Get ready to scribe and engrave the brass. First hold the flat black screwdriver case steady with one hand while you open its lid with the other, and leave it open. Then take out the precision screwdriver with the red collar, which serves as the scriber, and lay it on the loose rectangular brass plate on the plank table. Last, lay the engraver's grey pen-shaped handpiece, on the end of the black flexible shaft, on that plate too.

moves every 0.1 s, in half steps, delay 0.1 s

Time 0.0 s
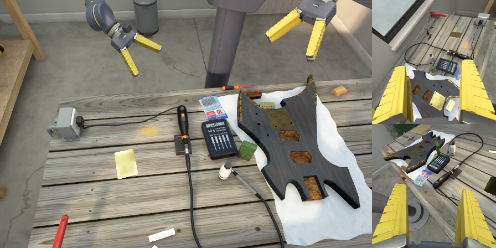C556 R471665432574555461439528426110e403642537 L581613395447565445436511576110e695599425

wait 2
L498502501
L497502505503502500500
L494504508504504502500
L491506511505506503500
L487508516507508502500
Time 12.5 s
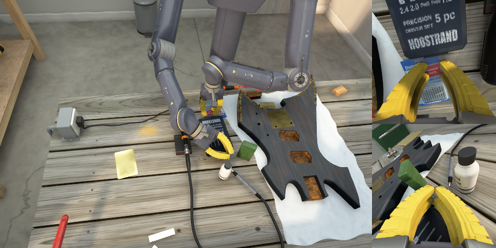C556 R553715360581546463443545432000e480677464 L538723417502598483401500488026e622678429

R492506509
R495506507
hold
hold
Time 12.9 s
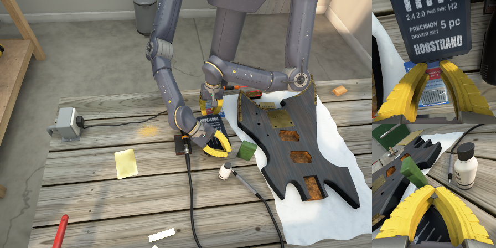C556 R552715361581546463443545432000e479677465 L538723417502598483401500488026e622678429

R498506501
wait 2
L500502497
R498508504 L500502494
R498510507 L501500492
R499514511 L502500487
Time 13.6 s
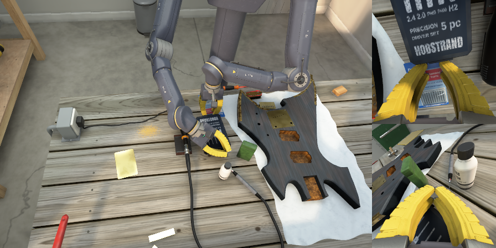C556 R552715361581546463443545432000e478677465 L538723416502598483401500488026e622678429

R499516514 L503500482
R498520520 L506498476
R498524523 L507498471497502503500
R498526525 L509498467495502507500
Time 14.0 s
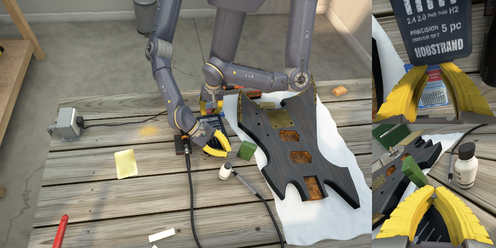C556 R552715362581545462443544430000e478677466 L538723416502599484401500488026e622677429

R498528525 L507496465493500511500
R498528528 L509494464492500515500
R498528528506502500500 L509492464488500520500e545514519
L510490463488500526500e555516525
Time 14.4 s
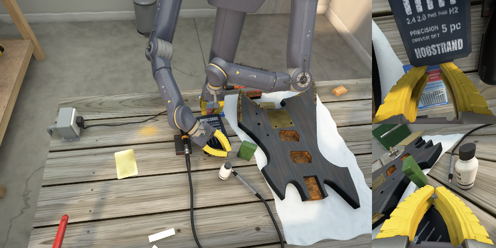C556 R552715362581545462443543430000e478678466 L537723416494598484401492489026e627680432

L510488463488498529500
R496530527 L510488463488498529500
L509488461488496529500
L511488460486498527500
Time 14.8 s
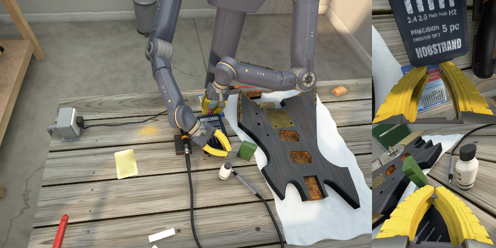C556 R552715362581544462443543430000e478678466 L537722416477595480404474489026e636683437

L512490461488498523500
L512492461490498516500
L510494463491498511497
hold
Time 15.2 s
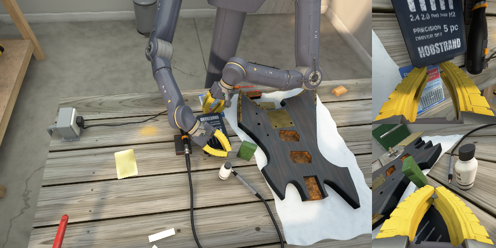C556 R552715362581544461443543430000e478678466 L537721416465591478408462490027e642684440

hold
hold
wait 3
R498528528 L510496465
R498528525 L508496469
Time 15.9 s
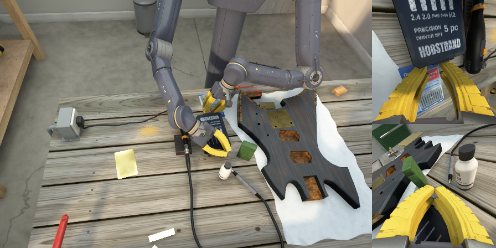C556 R552715361581544461443543430000e478678466 L537721416463590477409460489027e643684441

R498524523 L506496476
R500520518 L506496485493500501493
R500516513 L503496495
R502512509 L500496503496500498490
